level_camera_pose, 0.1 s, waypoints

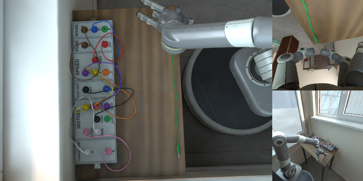R 123 1321 456, 4 82 57, -97 -11 23, 16, tips 0 -21 157, 30 125 157, 0 19 160, -30 125 157. Base. Camera 1373, -1 99 12, 100 1 0
R531830364504582557403489523016t500500500i500500500m500500500r500500500 B500500500

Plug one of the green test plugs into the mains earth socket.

R531835363505582556403490524016r500500499
